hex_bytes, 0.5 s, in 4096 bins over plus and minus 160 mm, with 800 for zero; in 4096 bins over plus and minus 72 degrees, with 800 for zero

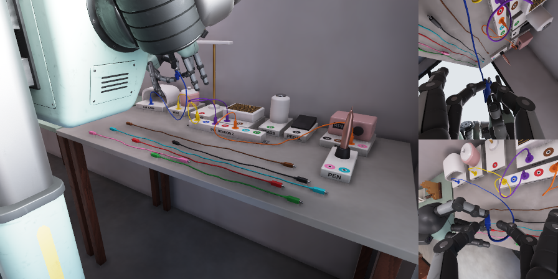R -103 132 929, -23 80 55, 72 52 -46, 30, tips 0 -25 145, 23 102 129, 0 23 147, -23 103 129. L -123 158 958, 75 47 -47, 66 -57 48, 7, tips 0 13 144, 23 -78 146, 0 -11 146, -23 -89 140. Base. Camera 1180, 0 39 92, 100 1 0

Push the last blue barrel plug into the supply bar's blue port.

7CD7FC8D380B80D80CE6F8008567FF8008008008007A68008008008008017FF7FE800800800FFF800800800800800800800800800800800800800800800
